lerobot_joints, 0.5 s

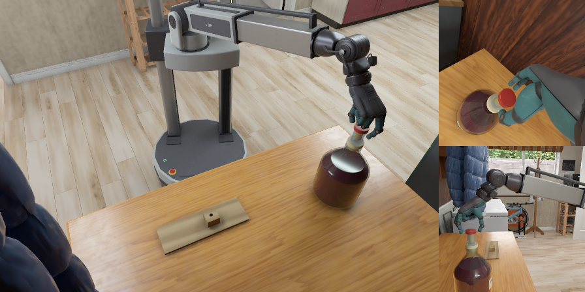R joints -36 102 301 -7 -66 11, 760 511 1089, -1 -1 -100, 90 43 -1, 57, tips 15 9 121, 24 81 123, 6 80 123, -8 29 69, -17 30 60. Torso joints 634. Camera 1407 59 1694, -70 3 -71, 5 100 -1
{"j1.pos": -35.9, "j2.pos": 101.6, "j3.pos": 300.7, "j4.pos": -6.5, "j5.pos": -65.9, "j6.pos": 11.0, "grip.pos": 61, "thumb_x.pos": 15.5, "thumb_y.pos": 8.5, "thumb_z.pos": 121.4, "index_x.pos": 24.1, "index_y.pos": 81.1, "index_z.pos": 122.8, "middle_x.pos": 6.1, "middle_y.pos": 80.0, "middle_z.pos": 122.8, "ring_x.pos": -8.5, "ring_y.pos": 29.4, "ring_z.pos": 69.0, "little_x.pos": -17.2, "little_y.pos": 30.2, "little_z.pos": 59.7, "t1.pos": 634.3}

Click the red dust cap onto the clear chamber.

{"j1.pos": -35.9, "j2.pos": 106.4, "j3.pos": 289.5, "j4.pos": -6.3, "j5.pos": -70.6, "j6.pos": 10.4, "grip.pos": 77, "thumb_x.pos": 15.4, "thumb_y.pos": 3.8, "thumb_z.pos": 121.9, "index_x.pos": 24.1, "index_y.pos": 89.9, "index_z.pos": 122.9, "middle_x.pos": 6.1, "middle_y.pos": 89.9, "middle_z.pos": 122.8, "ring_x.pos": -8.5, "ring_y.pos": 30.9, "ring_z.pos": 77.4, "little_x.pos": -17.2, "little_y.pos": 31.2, "little_z.pos": 68.2, "t1.pos": 634.3}
